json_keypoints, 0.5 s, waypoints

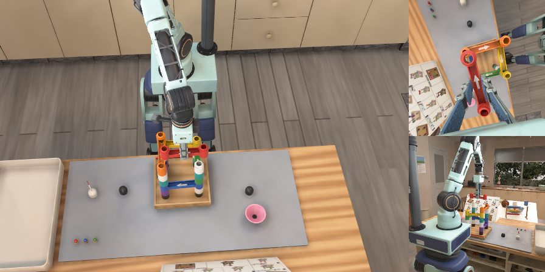R 494 14 333, -1 0 -100, -100 0 1, 23. Base. Camera 1231 16 1541, -55 5 -83, 7 100 1
{"arm": {"points": [494.3, 13.8, 453.5, 514.9, 14.3, 333.4, 472.3, 14.4, 333.6]}, "base": [0.0, 0.0, 0.000]}

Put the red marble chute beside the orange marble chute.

{"arm": {"points": [510.1, -1.6, 431.1, 520.3, -1.8, 311.1, 500.1, -1.9, 311.1]}, "base": [-0.2, 0.0, 0.000]}
